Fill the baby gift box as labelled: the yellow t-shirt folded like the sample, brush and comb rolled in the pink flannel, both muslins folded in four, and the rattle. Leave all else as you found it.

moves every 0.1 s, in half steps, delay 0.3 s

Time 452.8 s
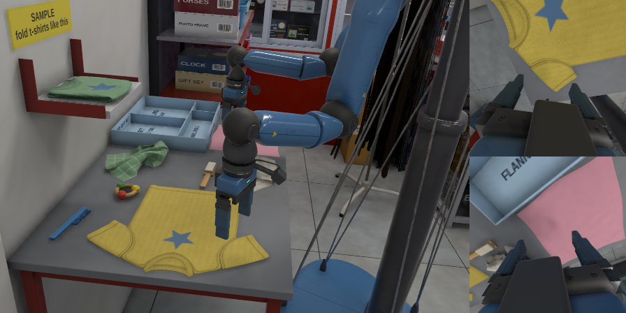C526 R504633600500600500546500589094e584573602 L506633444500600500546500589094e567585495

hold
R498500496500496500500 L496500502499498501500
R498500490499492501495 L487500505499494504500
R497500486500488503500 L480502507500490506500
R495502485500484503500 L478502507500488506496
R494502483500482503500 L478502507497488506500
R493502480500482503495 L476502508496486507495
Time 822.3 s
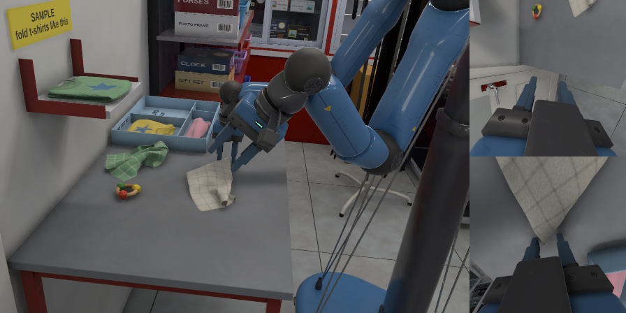C526 R500652561500600500401500516037e579586576 L498586431446581523580558486045e581588454

R501482514
R506478517
R511476521
R518472525497500500500
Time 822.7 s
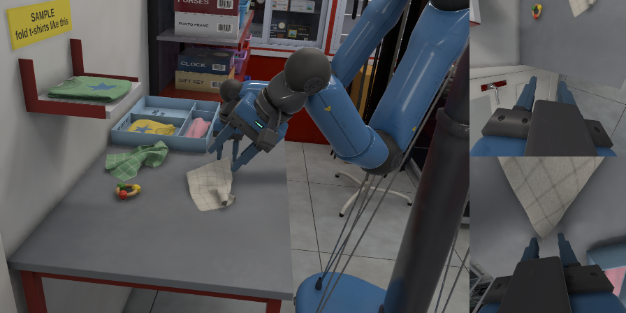C526 R501650563500600500401500516041e580587577 L498586431446581523580558486045e581588454

R524468527494500500500
R530464530493500502500
R534464531493500502500
R534464528494500500500
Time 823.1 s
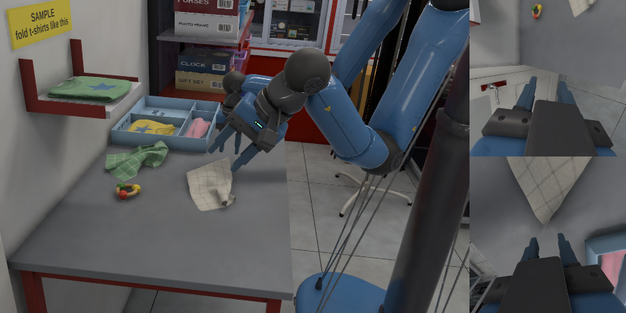C526 R503645567500600499401500516041e583588579 L498586431446581523581558486045e581588454

R532466524494500500500
R527472521494500500500
R522480517496500499500
R512488511
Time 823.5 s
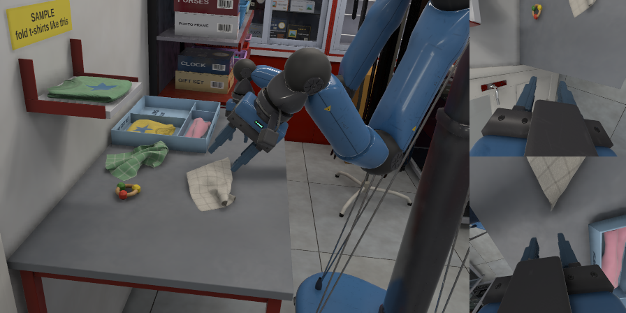C526 R511636575498600493401499516041e591592583 L498586431446581523580558486045e581588454

R504496504499500499500
hold
hold
L497516516498506496500
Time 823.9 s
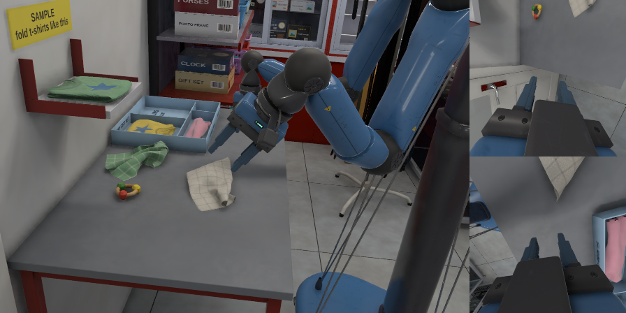C526 R515632578498600490401500516041e594592584 L498586431446581523580558486045e581588454

L492532536495512490500
L487542547492516488500
L486550554492518488500
L483556560491520486500
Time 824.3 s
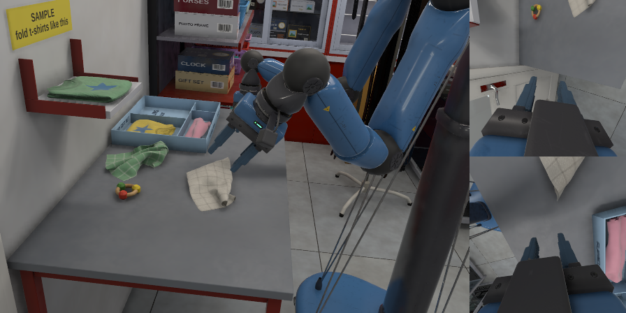C526 R515632578498599490401500516041e593592584 L498587432447582523581557485045e581588455

L483558563489522485497
L482560565489524485500
L482562567489524485500
L483560566489524485500
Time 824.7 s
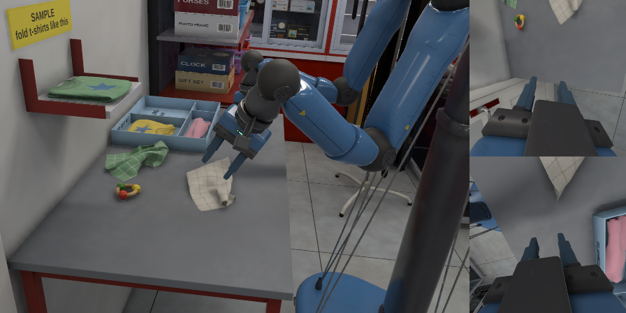C526 R515632578498599490401500516041e593592584 L495599444459588525583547470045e579589460

L485556562490524488500
L489552557491522489500
L491550554490520491500
L492544550488520492500
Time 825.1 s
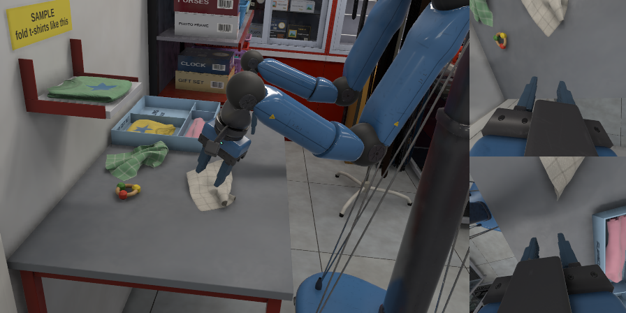C526 R515632578498599490401500516041e593592584 L491612459475594523581533451042e576588466

L494540548488522492500
L495540547488522495500
L497540548488522495500
L497538548487524494500
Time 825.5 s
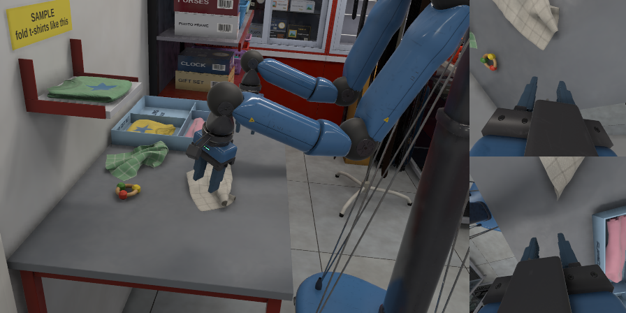C526 R515632578498599490401500516041e593592584 L488625473487598517572521434042e572587472

L495536547488524495500
L495534544488524495500
L496532540490522496500
L499530534491518498500
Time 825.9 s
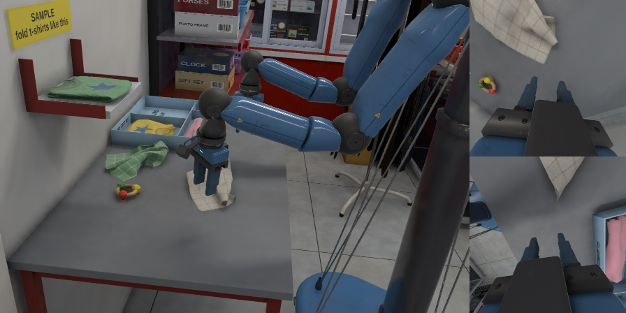C526 R515632578498599490401500516041e593592584 L487633482494599510561512422042e570586476

L499530528491514498500
L498528523494512497500
L501526514
L500524508500502500500
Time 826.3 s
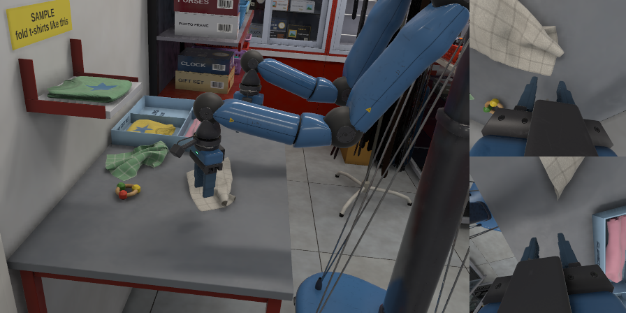C526 R515632578498599490401500516041e593592584 L487641491498600503548503412042e567584481

L500524503
L499522501
L501522501
L501518501
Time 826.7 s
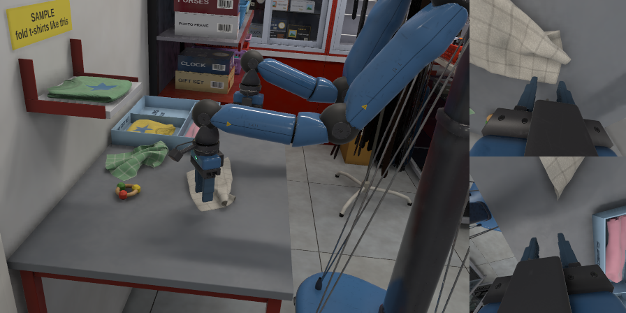C526 R515632578498599490401500516041e593592584 L487647495500600500543500410042e566583483

L500512500
L500506500
hold
hold
